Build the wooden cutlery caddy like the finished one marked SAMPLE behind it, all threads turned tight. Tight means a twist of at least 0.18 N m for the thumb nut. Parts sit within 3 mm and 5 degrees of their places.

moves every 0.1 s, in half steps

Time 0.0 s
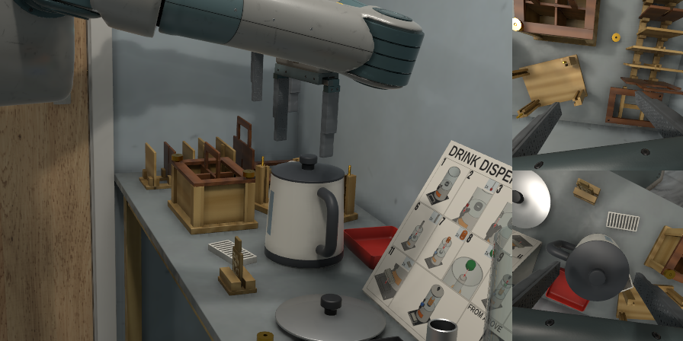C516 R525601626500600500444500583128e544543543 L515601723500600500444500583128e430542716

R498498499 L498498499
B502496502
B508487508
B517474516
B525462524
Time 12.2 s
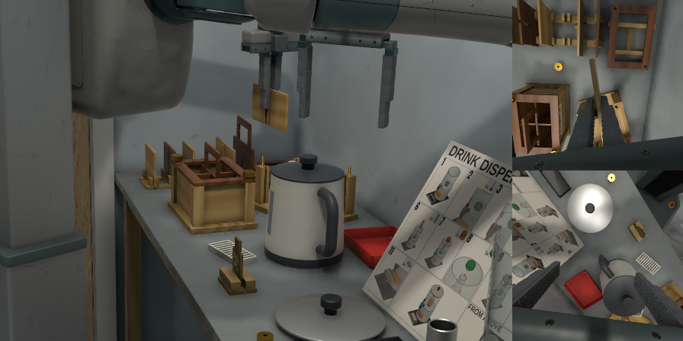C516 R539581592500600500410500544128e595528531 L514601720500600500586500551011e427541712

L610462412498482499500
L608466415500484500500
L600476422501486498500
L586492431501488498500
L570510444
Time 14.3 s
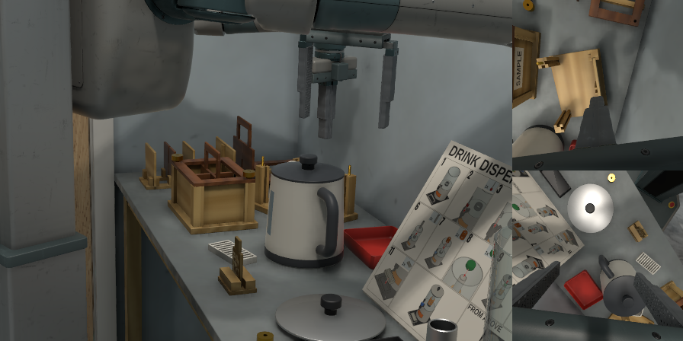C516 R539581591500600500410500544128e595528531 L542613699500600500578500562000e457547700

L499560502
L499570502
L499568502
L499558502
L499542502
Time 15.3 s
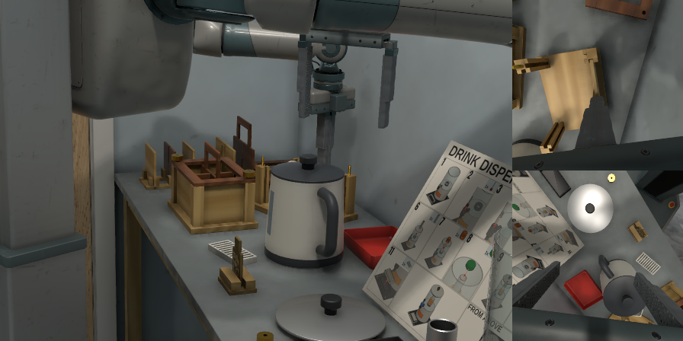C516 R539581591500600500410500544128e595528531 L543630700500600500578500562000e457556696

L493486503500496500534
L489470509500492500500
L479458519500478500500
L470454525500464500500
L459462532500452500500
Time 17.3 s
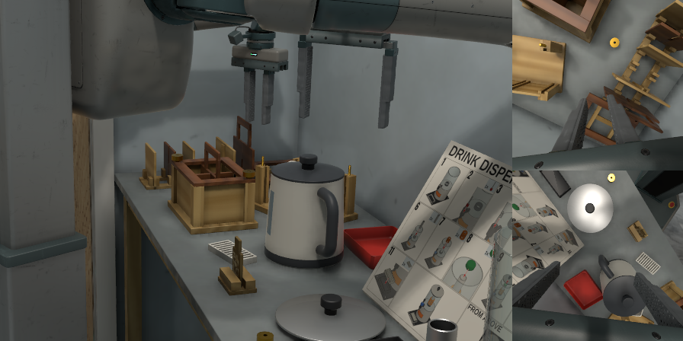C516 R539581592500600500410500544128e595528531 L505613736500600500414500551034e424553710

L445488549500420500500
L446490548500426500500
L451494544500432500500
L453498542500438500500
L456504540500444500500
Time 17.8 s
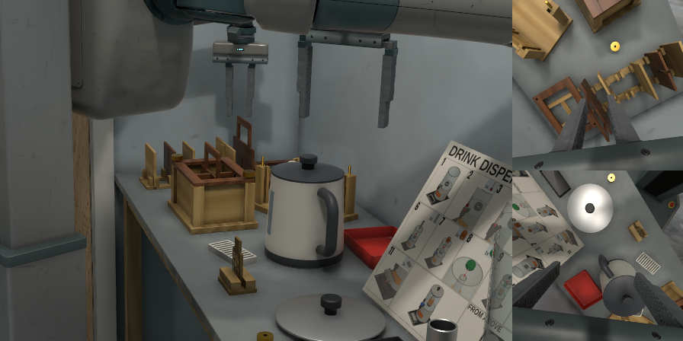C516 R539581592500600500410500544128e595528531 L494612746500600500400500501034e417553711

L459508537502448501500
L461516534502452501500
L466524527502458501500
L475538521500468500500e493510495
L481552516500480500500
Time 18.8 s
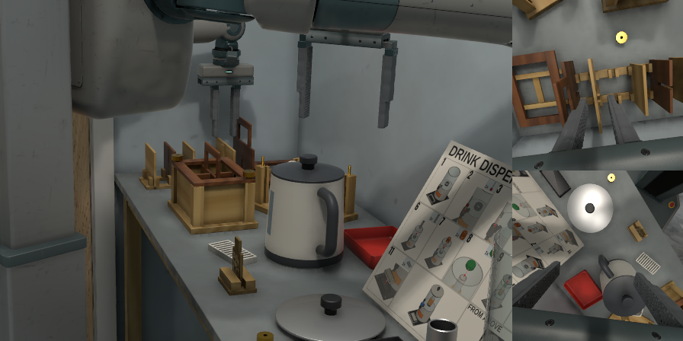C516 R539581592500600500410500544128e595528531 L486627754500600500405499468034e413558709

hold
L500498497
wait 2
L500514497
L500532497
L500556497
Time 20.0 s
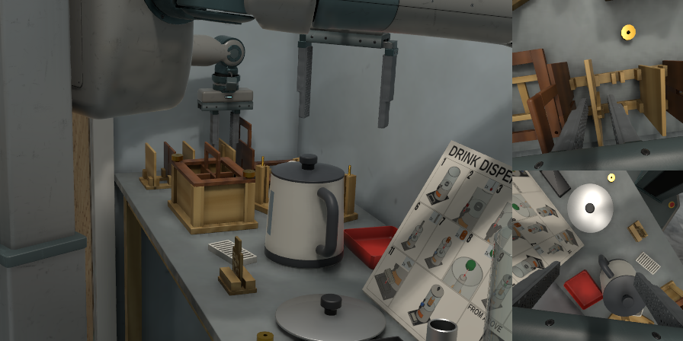C516 R539581592500600500410500544128e595528531 L486642754500600499405499468034e416564706

hold
hold
L498496499501500498466
hold
hold
L500498497
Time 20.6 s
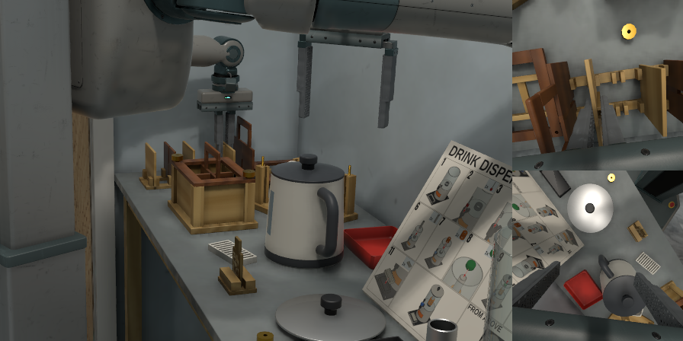C516 R539581592500600500410500544128e595528531 L486642754500600500405500468011e415565706

L500494497
L500478497
L500456497
L498426499
L498404499e494460518
L500386497e495450521
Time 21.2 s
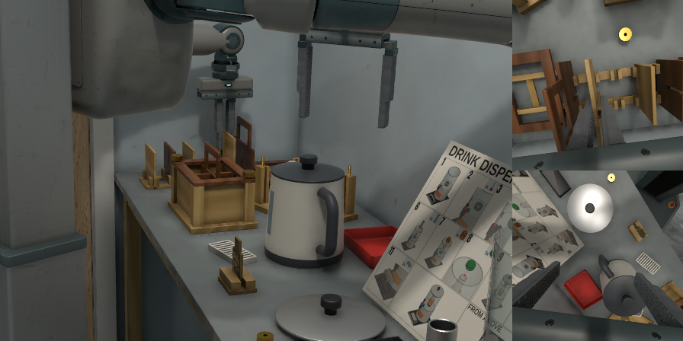C516 R539581592500600500410500544128e595528531 L486635754500600500405500468011e413561708

L499378494
L500386493
L504404488499504502500
L507428480499516502500
L512444469499530502500
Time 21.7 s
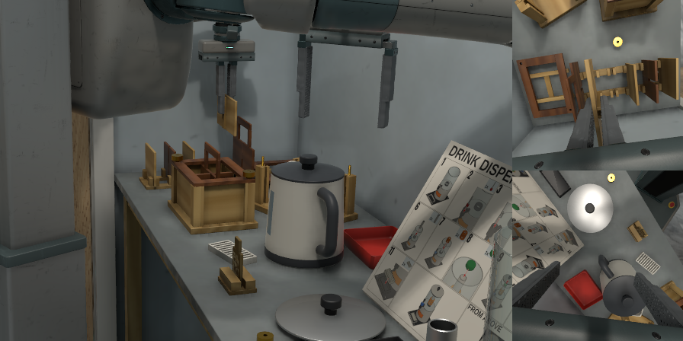C516 R539581592500600500410500544128e595528531 L486611752500600500405500470011e412552711

L517458458500544500500
L522466452500552500500
L525474444500558500500
L529480439500562500500
L531486436500568500500
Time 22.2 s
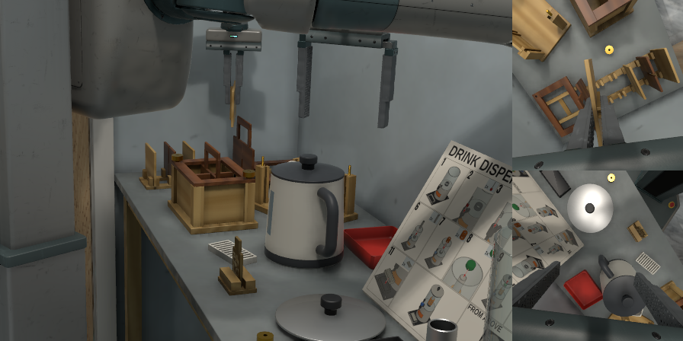C516 R539581592500600500410500544128e595528531 L491604743500600501400500507011e413550712

L533490433497572500500e520494500
L533492430497578500500
L534496428500582500500
L534498426500584500500
L535498427500586500500
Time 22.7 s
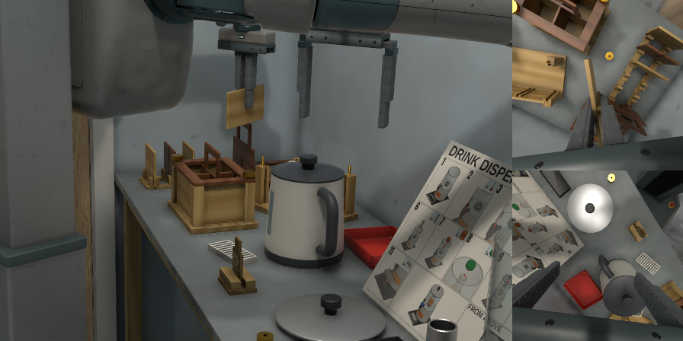C516 R539581592500600500410500544128e595528531 L499603728500600500420500561011e416550712

L534498428499584502500
L533498430500584500500
L533498430498584499500
L531498429498586499500
L531496429498586499500
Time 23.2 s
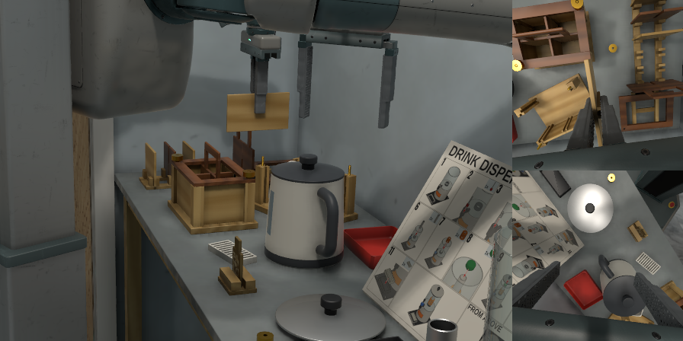C516 R539581592500600500410500544128e595528531 L506603714500600500471500596011e422550711

L532498427500586500500e541494495
L535498427500584500500e546490494
L536500425500584500500e547492492
L538500424500584500500e550498489
L535506424500582500500
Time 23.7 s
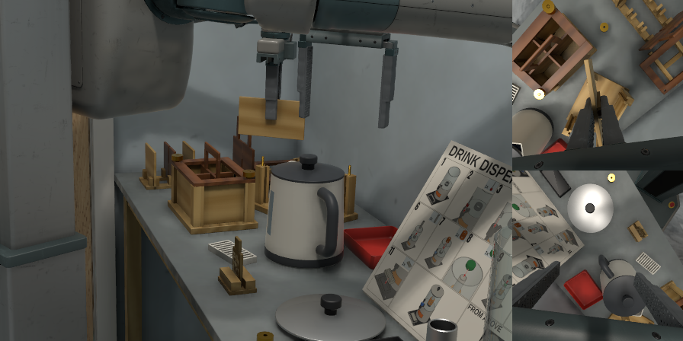C516 R539581592500600500410500544128e595528531 L514603699500600500533500594011e430549710

L534510428500574500500
L531514433498566499500
L526522443498558499500
L521528454498548499500
L513534468500532500500
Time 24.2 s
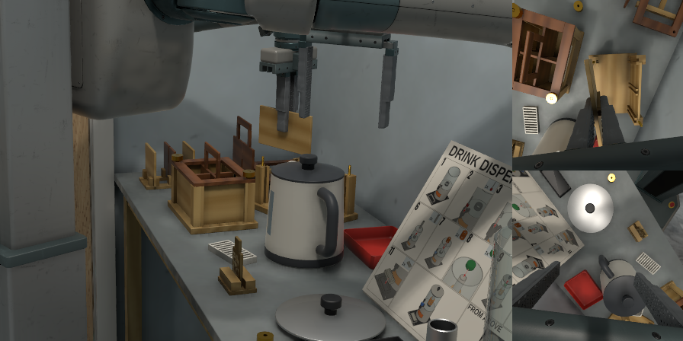C516 R539581591500600500410500544128e595528531 L521607685500600500574500568011e439551707

L507536480
L503528490
hold
L498504499
hold
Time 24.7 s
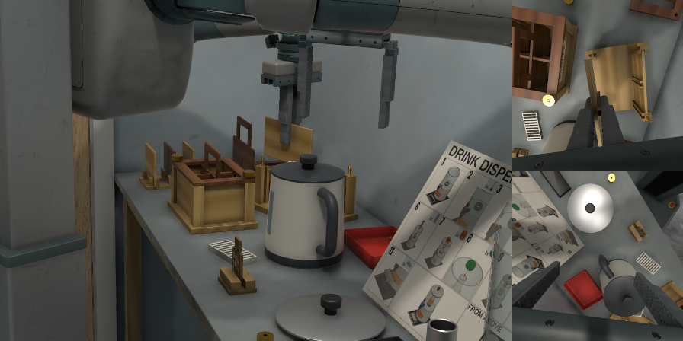C516 R539581592500600500410500544128e595528531 L522613683500600500578500562011e440553705

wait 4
L497498500
hold
L497500500
hold
hold
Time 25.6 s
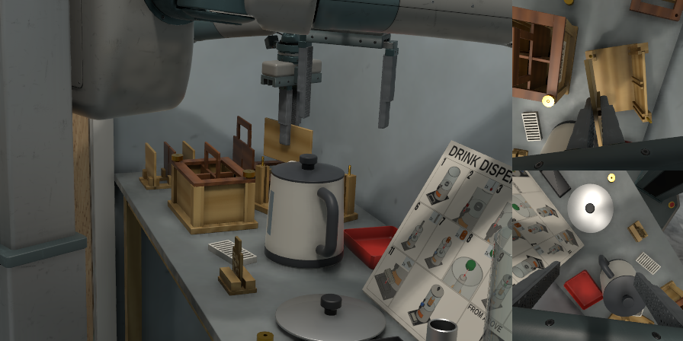C516 R539581591500600500410500544128e595528531 L522613683500600500578500563011e440554705

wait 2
L498500499
L498504499
L498510499
L498512499
L498514499
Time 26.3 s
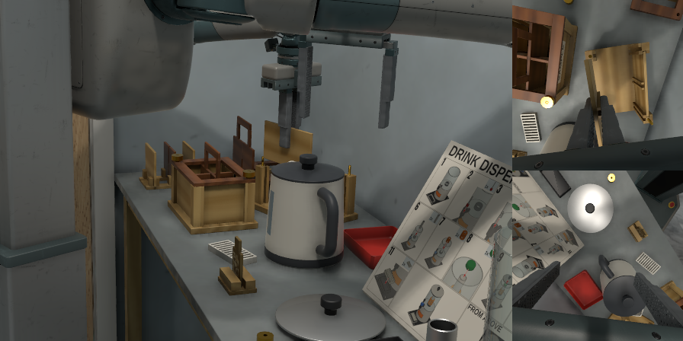C516 R539581591500600500410500544128e595528531 L522615683500600500578500563011e440554705

L498512499
L497512498
L497512498
L497514498
L497514500
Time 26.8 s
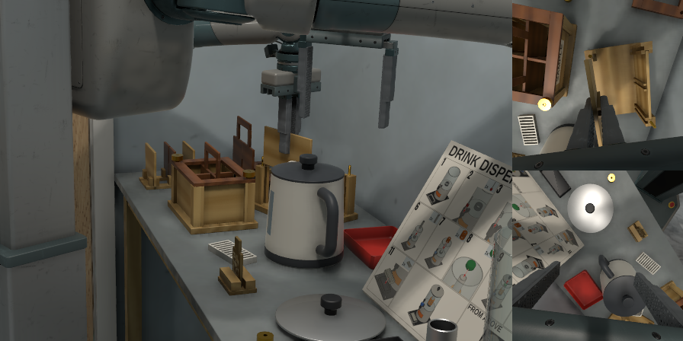C516 R539581591500600500410500544128e595528531 L522618683500600500578500563011e440556705

L498512499
L498508499
L498508499
L498508499
hold
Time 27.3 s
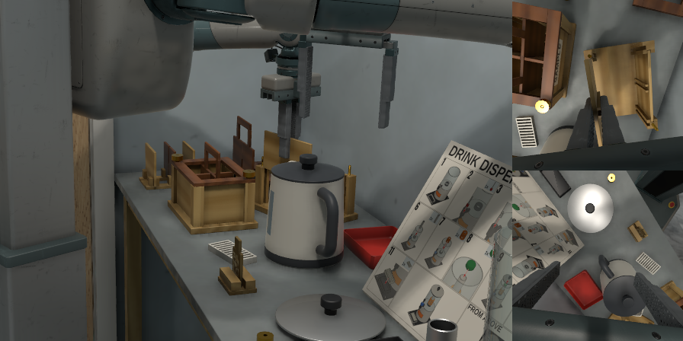C516 R539581591500600500410500544128e595528531 L522621683500600500578500562011e439557704

hold
hold
hold
L498518499
L498538499
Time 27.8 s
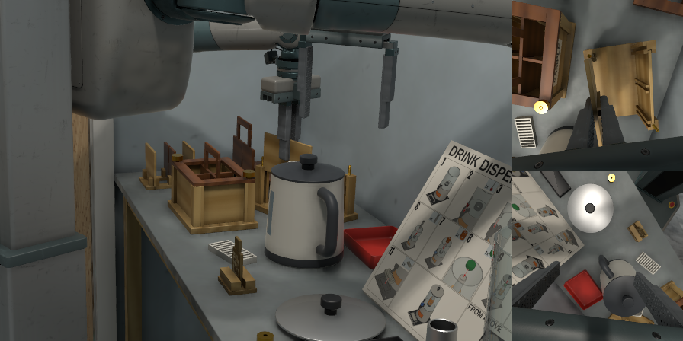C516 R539581591500600500410500544128e595528531 L522621683500600500578500563011e439558704

L498560499
L497570500
L497572500
L496570499
L497556498
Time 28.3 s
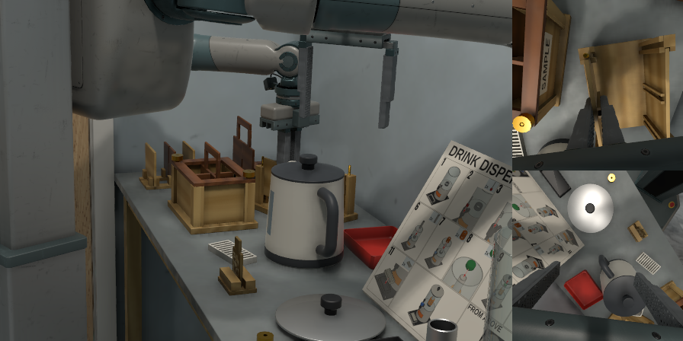C516 R539581591500600500410500544128e595528531 L522637683499600500578501563011e439564701

L497540498
L498522499
hold
hold
hold
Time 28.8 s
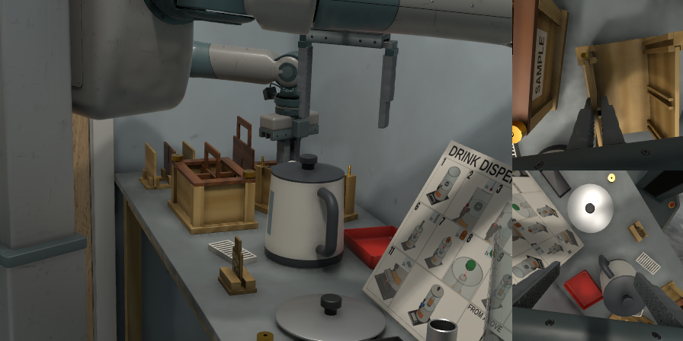C516 R539581591500600500410500544128e595528531 L522641683500600500578500562011e438567700

L497500500500500500523
hold
hold
hold
L498486499
L498470499
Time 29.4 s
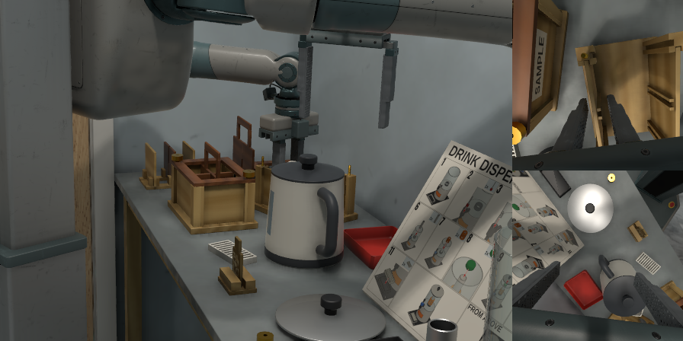C516 R539581591500600500410500544128e595528531 L521641683500600500578500562034e438567700

L498446499
L498424499
L493414503e500456520
L481420509500502500500
L463436525500504500500
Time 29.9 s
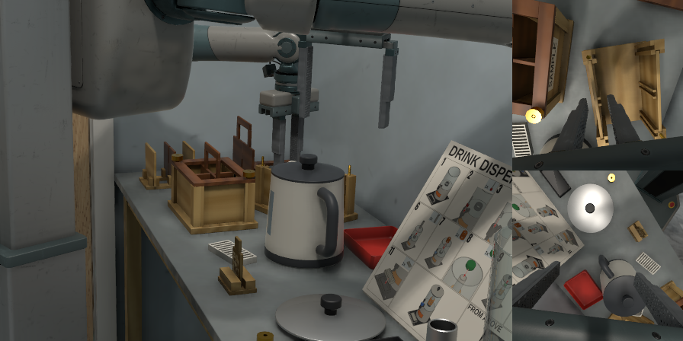C516 R539581591500600500410500544128e595528531 L521627684500600500578500562034e438560704

L439452540500506500500
L416464558500508500500
L397474571500512500500
L382484583500514500500
L372490586499516502500
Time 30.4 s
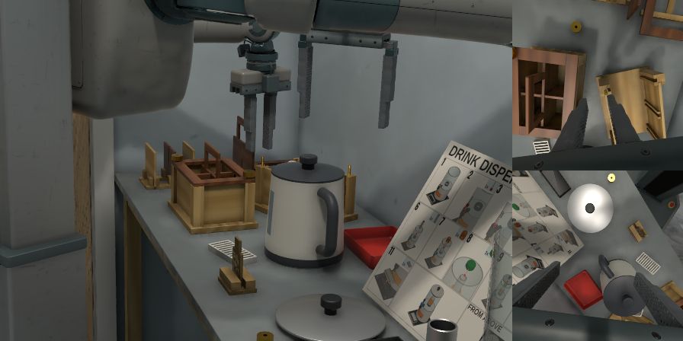C516 R539581592500600500410500544128e595528531 L504619696500600500582499557034e419554710

L370492589499518502500
L370492589500518500500
L370492589500518500500
L370494589500518500500
L372494590500516500500e387456493
